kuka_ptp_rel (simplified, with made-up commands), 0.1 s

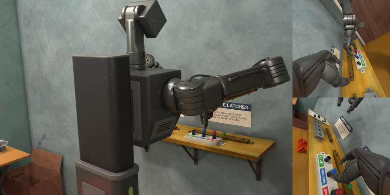R joints 104 32 -118 116 -132 34 -118, 489 6 80, 11 11 -99, 66 74 15, 20, tips 13 16 105, 13 62 106, 5 35 64, -9 34 55, -18 33 50. L joints 101 67 -92 113 115 -53 -26, 476 179 199, 6 -13 -99, -40 91 -14, 25, tips 13 -13 104, 13 -65 106, 5 -36 63, -8 -33 55, -18 -33 50. Torso joints 628. Camera -734 -759 504, 72 66 -20, 67 -74 -3

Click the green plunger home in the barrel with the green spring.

R: PTP_REL {A1 1.14, A2 -0.59, A3 -0.66, A4 -0.74, A5 0.54, A6 1.04, A7 -1.27}
R: GRIP(20.0)
